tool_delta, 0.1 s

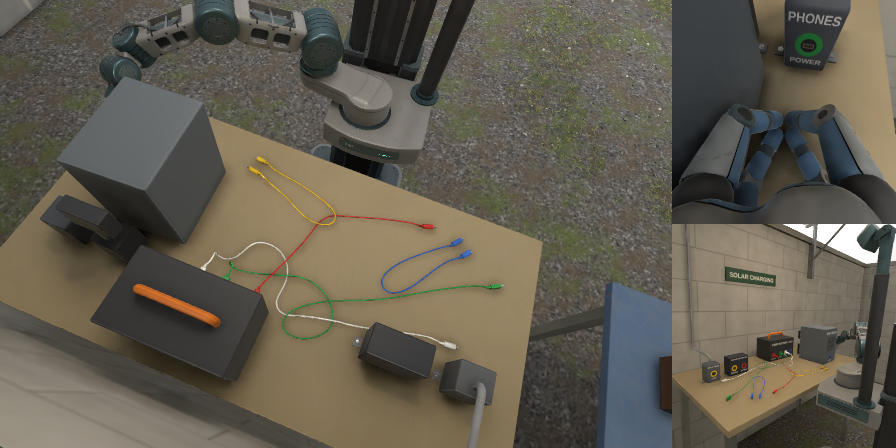R -497 887 529, -14 70 -70, -60 51 62, 11, tips 0 -15 157, 15 0 158, 0 15 157, -15 0 157. Base. Camera 922, 8 90 42, 100 -9 0

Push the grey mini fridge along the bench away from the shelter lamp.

R490486503500499499501t500500501i500500500m500500500r499500500 B500500499
